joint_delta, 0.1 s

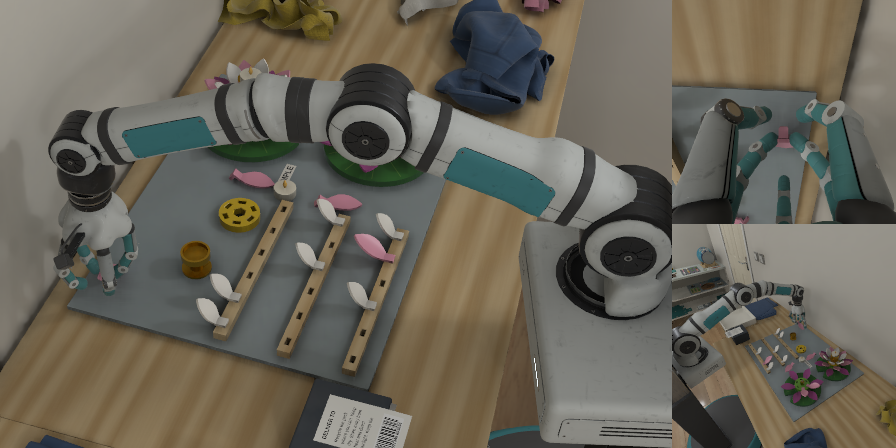R joints 8 64 48 0 67 59, 781 -106 60, 1 0 -100, 38 -92 0, 74, tips 0 -37 146, 35 -11 146, 9 11 147, -49 68 147, -14 -5 148. Torso joints 622. Base. Camera 429 962 1246, 0 -71 -71, -100 -3 3

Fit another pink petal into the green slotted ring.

R531395633500462551497t500500500i500500500m498497499r500499500l503501499 B500500500
